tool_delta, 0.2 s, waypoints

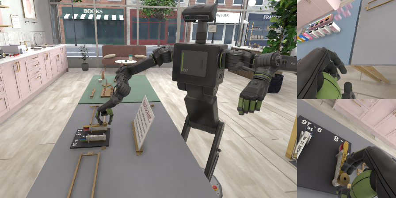R -236 495 1041, 0 100 0, -100 0 9, 33, tips 15 23 124, 23 71 126, 6 71 125, -10 39 63, -22 40 57. L 371 295 706, 0 100 -1, 74 1 68, 8, tips 17 -30 107, 18 -64 108, 7 -43 74, -10 -40 66, -22 -39 60. Base. Camera 561, 1 32 95, 100 -2 0

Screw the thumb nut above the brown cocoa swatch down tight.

R499500499501500398501t500499500i500500500m500499500r500501503l501499502 L501500499500500500499t500500500i500500500m500500500r500500500l501500500 B500500500
